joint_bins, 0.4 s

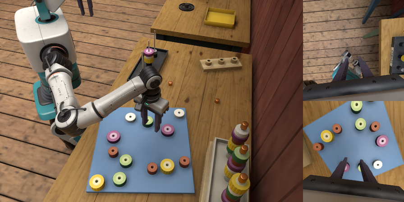R joints 122 96 -101 95 -91 111 -30, 321 -575 100, 0 0 -100, -48 87 0, 51. L joints 139 51 -93 121 -46 102 -54, 283 193 239, 1 0 -100, 79 -62 1, 40. Torso joints 384. Base. Camera 76 -1103 870, 29 62 -73, 91 -42 0

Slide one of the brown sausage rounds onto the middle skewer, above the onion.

132 137 134 77 101 132 104 101 128 128 128 128 128 128 128 80 128 128 128 128
